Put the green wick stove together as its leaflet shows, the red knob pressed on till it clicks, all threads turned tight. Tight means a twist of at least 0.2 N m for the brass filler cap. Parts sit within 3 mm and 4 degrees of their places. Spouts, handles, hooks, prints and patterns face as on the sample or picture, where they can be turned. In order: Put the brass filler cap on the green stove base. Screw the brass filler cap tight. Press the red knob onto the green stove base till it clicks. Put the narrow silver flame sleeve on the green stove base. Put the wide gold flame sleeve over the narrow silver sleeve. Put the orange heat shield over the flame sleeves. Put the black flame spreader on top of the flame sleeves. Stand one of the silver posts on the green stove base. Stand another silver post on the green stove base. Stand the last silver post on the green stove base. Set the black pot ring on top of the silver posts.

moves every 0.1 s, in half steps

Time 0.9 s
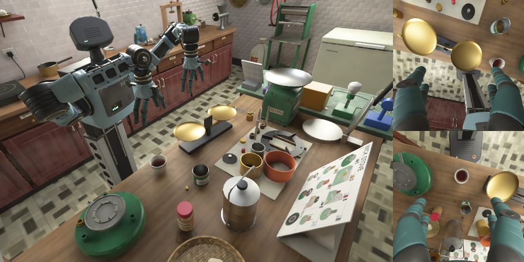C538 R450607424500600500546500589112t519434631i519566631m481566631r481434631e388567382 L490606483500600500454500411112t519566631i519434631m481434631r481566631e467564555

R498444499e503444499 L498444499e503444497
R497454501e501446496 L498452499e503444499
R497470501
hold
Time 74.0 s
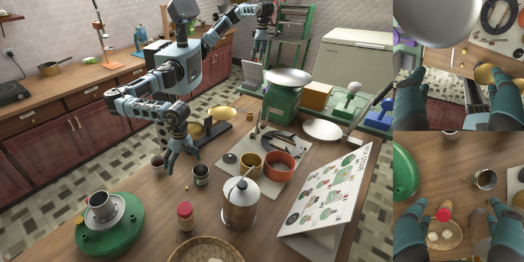C538 R482645393498600500581502558110t519437631i519563631m481563631r481437631e418597432 L583597548500600500461500408112t519566631i519434631m481434631r481566631e555556618

R674536579501468496500
R674538579501468496500
R674542579501468498500
R672544580501468498500
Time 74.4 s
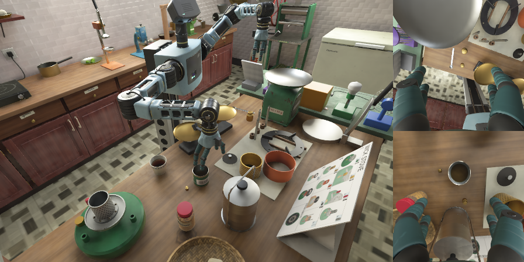C538 R506650403499600500572501570110t519437631i519563631m481563631r481437631e435597423 L583597548500600500461500408112t519566631i519434631m481434631r481566631e555556618

R670550579501468498500
R664554578501470498500e655508482
R657556573501470498500
R641556566501474496500
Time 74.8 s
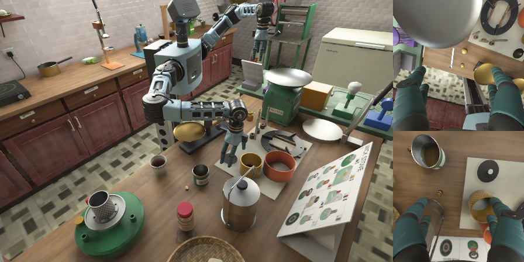C538 R532657414498600500559501580110t519437631i519563631m481563631r481437631e459598419 L583597548500600500461500408112t519566631i519434631m481434631r481566631e555556619

R623556556499476496500
R599556546499482497500
R576554537499486497500
R551548525499490497500
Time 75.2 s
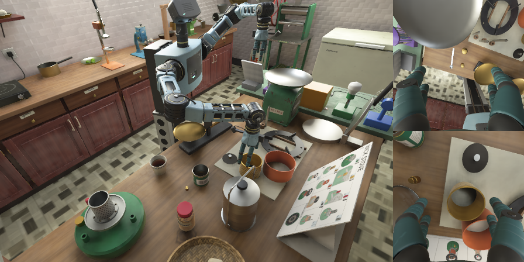C538 R552667423499600500549500587110t519437631i519563631m481563631r481437631e476601422 L583597549500600500461500408112t519566631i519434631m481434631r481566631e555556619

R529542515
R514528509
R505516504
hold
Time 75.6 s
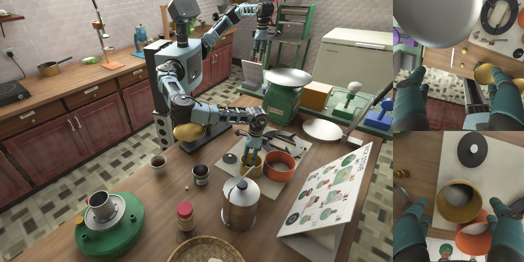C538 R556673424500600500546500589110t519437631i519563631m481563631r481437631e480603423 L583597549500600500461500408112t519566631i519434631m481434631r481566631e555556619

hold
hold
hold
R497508503
R497518503
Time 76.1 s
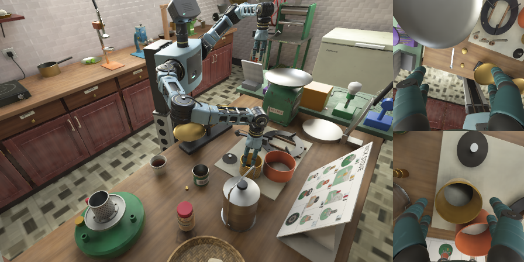C538 R556673424500600500546500589110t519437631i519563631m481563631r481437631e480604423 L583597549500600500461500408112t519566631i519434631m481434631r481566631e555556619

R497532503
R497542501
R497542501
R497536501t500505500i500495500m500495500r500505500
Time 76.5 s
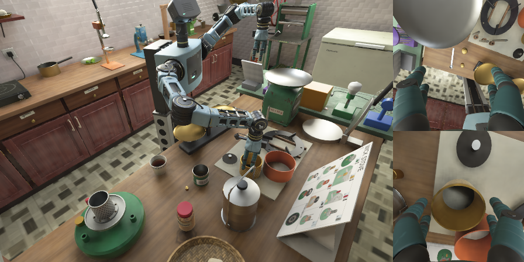C538 R556678424500600500546500589110t519437631i519563631m481563631r481437631e481606424 L583597549500600500461500408112t519566631i519434631m481434631r481566631e555556619

R497524501e510502503
R497514501t500505500i500495500m500495500r500505500e508500502
Rt500505500i500496500m500496500r500504500
R497502501t500505500i500496500m500496500r500505500
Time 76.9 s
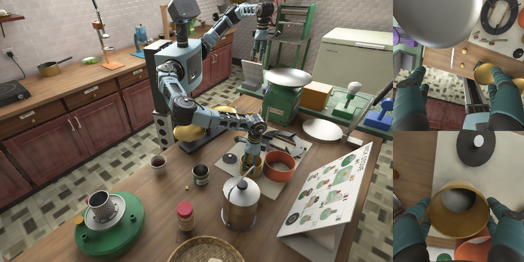C538 R556682424500600500546500589098t519444631i519557631m481558631r481443631e481606424 L583597549500600500461500408112t519566631i519434631m481434631r481566631e555556619

R497500501500498500500t500504500i500496500m500496500
Rt500499500i500501500m500501500r500504500
Rt500503501i500496501m500496501
Rt500509501i500487502m500487502r500511502
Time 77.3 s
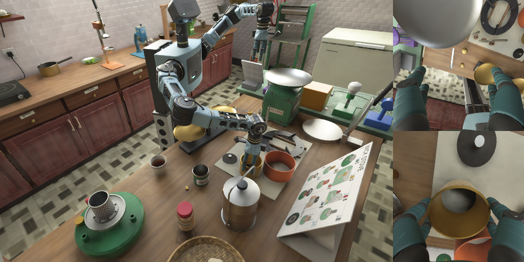C538 R555682424500600500545500589094t519446631i519556631m481556631r481446631e481606424 L583597549500600500461500408112t519566631i519434631m481434631r481566631e555556619

Rt500514501i500478502m500478502r500520502
Rt500515500i500477501m500477501r500523501
Rt500514501
hold
Ri500479501
Rr500521501
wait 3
R497486501
R492470499
R473442491
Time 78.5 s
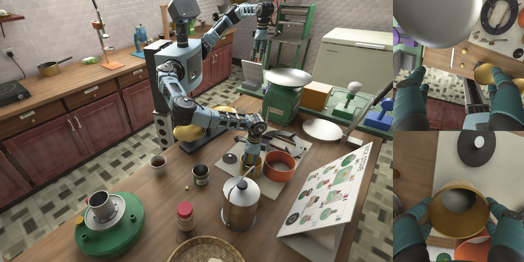C538 R555681424500600500545500589090t519448631i519553632m481554631r481448632e481606424 L583597549500600500461500408112t519566631i519434631m481434631r481566631e555556619

R450420480500502500500
R415406464500504500500
R385402453500506500500
R361406443500508500500
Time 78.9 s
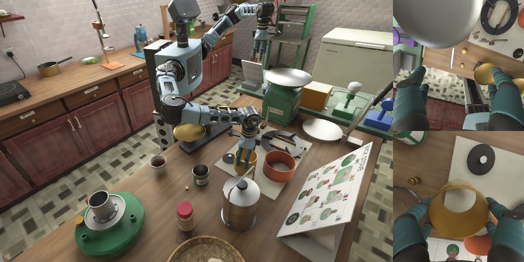C538 R545668420500600500547500588090t519448631i519554632m481554631r481448632e469601420 L583597549500600500461500408112t519566631i519434631m481434631r481566631e555556619

R346412438502508501500
R339420434501508503500
R337426433501508503500
R334432434501508503500
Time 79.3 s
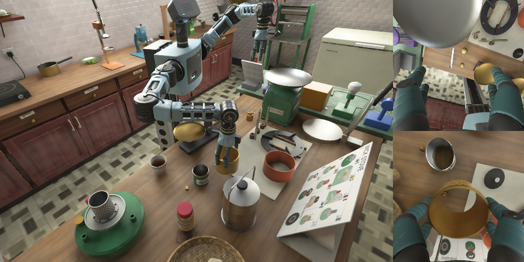C538 R522655410501600500550500586090t519448631i519553632m481554631r481448632e445597420 L583597548500600500461500408112t519566631i519434631m481434631r481566631e555556619

R333436432499510502500
R330440433499510502500e377500551
R328442433499510502500e390508555 Le503504497
R328446433499508502500
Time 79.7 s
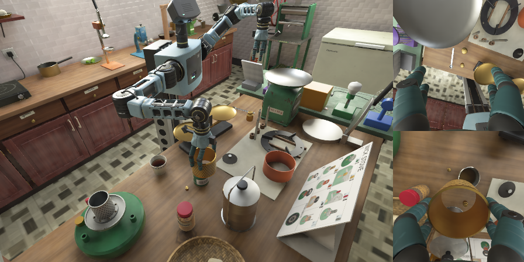C538 R496646399501600500555500584090t519448631i519553632m481554631r481448632e425597428 L583597549500600500461500408112t519566631i519434631m481434631r481566631e555556618

R328448433501508503500
R329452431501508503500
R327454430499508502500
R327456430499510502500
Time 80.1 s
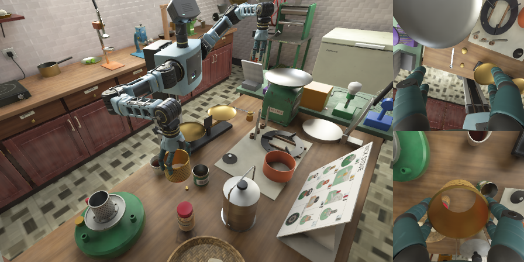C538 R470639388501600500558499581090t519448631i519553632m481554631r481448632e413598436 L583597548500600500461500408112t519566631i519434631m481434631r481566631e555556619

R325460431499510502500e462474540
R325462431499510502500e471464531
R325464431499508502500
R331468431497508501500
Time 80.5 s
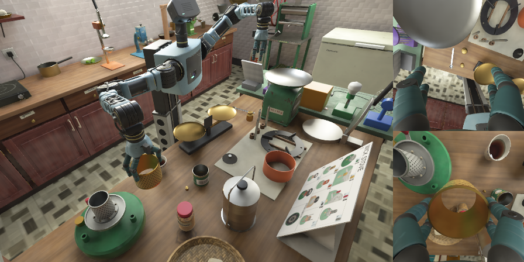C538 R447634378501600501562499579090t519448631i519553632m481554631r481448632e407594442 L583597548500600500461500408112t519566631i519434631m481434631r481566631e555556619

R340474436497508501500
R354482443497508501500
R369490450
R386496457499506504500
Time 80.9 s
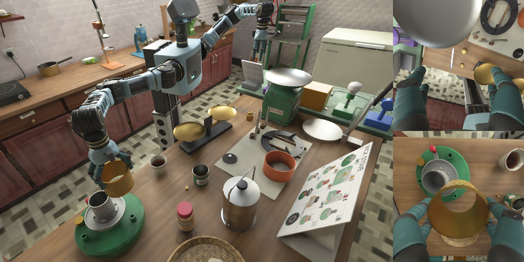C538 R421630367501600501565499576090t519448631i519553632m481554631r481448632e409592440 L583597548500600500461500408112t519566631i519434631m481434631r481566631e555556619

R405502463
R421510471499506504500
R440516479
R456524486
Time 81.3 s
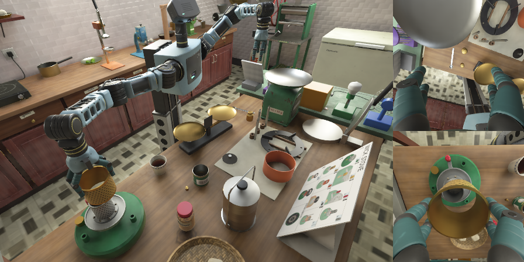C538 R409631362501600501567499574090t519448631i519553632m481554631r481448632e414590436 L583597548500600500461500408112t519566631i519434631m481434631r481566631e555556619

R473526493
R484520497
hold
hold
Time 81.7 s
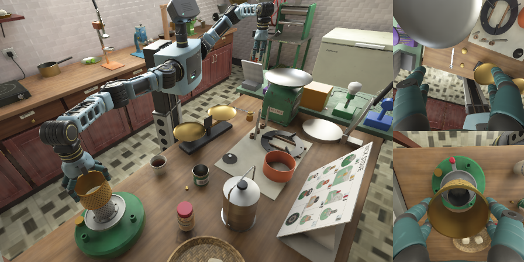C538 R404635360500600500567500574090t519448631i519553632m481554631r481448632e415591435 L583597548500600500461500408112t519566631i519434631m481434631r481566631e555556619

hold
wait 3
R501498504
hold
hold
